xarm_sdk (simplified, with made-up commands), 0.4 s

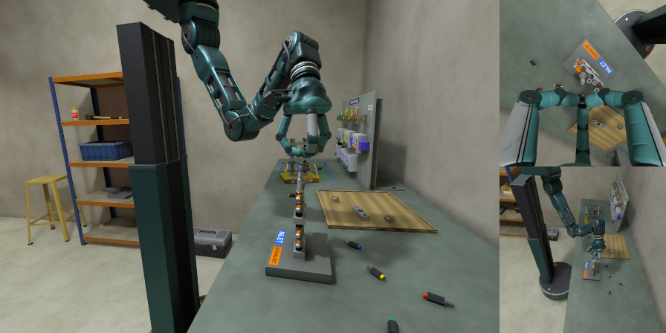R 420 -296 253, 0 -1 -100, -21 98 -1, 12, tips 0 -14 136, 11 7 136, -13 7 136. Base. Camera 410 -810 342, -21 96 -20, 98 21 -3
arm.set_servo_cartesian([420.4, -295.9, 252.8, -179.5, -0.1, -168.1])
arm.set_gripper_position(68)
arm.move_thumb(0.0, -14.4, 136.3)
arm.move_index(11.3, 6.5, 136.2)
arm.move_middle(-13.0, 7.5, 135.7)
base.move(0.0, 0.0, 0.0)

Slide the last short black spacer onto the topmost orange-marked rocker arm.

arm.set_servo_cartesian([408.4, -306.3, 230.6, -180.0, -0.2, -168.1])
arm.set_gripper_position(46)
arm.move_thumb(0.0, -13.5, 135.8)
arm.move_index(10.0, 4.3, 135.1)
arm.move_middle(-12.0, 5.5, 134.7)
